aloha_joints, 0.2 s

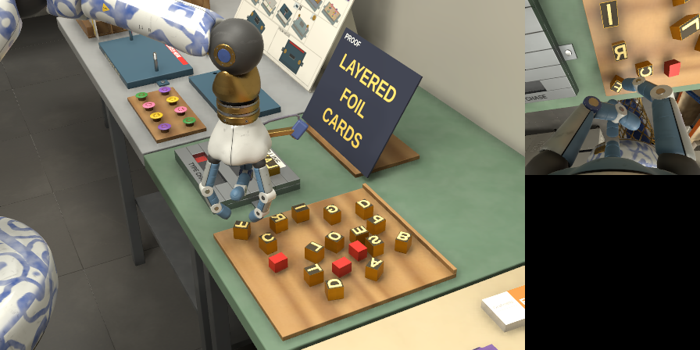R joints -31 68 -82 108 68 76 81, 459 -166 48, -5 -2 -100, -89 -45 5, 36, tips 0 28 103, 21 12 146, -22 13 147. Torso joints 540. Base. Camera -186 -798 689, 62 56 -54, 65 -76 -4
[-0.542, 1.180, -1.429, 1.888, 1.179, 1.325, 1.410, 0.25, 0.000, 0.028, 0.103, 0.021, 0.012, 0.146, -0.022, 0.013, 0.147, 0.540, 0.000, 0.000, 0.000]

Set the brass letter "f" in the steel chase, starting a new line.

[-0.538, 1.148, -1.422, 1.931, 1.219, 1.300, 1.355, 0.26, 0.000, 0.028, 0.102, 0.022, 0.012, 0.146, -0.022, 0.013, 0.147, 0.540, 0.000, 0.000, 0.000]
